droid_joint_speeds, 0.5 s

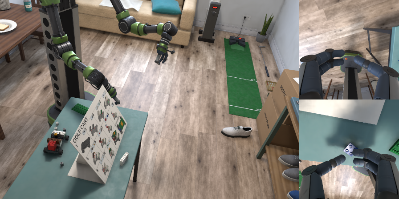R joints 10 7 87 31 -68 126, 559 -253 34, 0 0 -100, -79 -62 0, 15, tips 0 -17 130, 12 16 131, -12 16 131. L joints 0 33 78 41 -104 106, 655 151 207, 0 0 -100, 5 -100 0, 20, tips 0 19 129, 12 -18 131, -12 -18 131. Torso joints 659. Base. Camera 1359 -1168 1142, -38 67 -64, 82 56 10

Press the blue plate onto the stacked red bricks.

[0.00, 0.00, -0.02, 0.01, 0.01, -0.01, 0.88, 0.000, 0.000, 0.000, 0.000, 0.000, 0.000, 0.000, 0.000, 0.000, 0.00, 0.00, 0.00, 0.00, 0.00, 0.00, 0.84, 0.000, 0.000, 0.000, 0.000, 0.000, 0.000, 0.000, 0.000, 0.000, 0.000, 0.000, 0.000, 0.000]
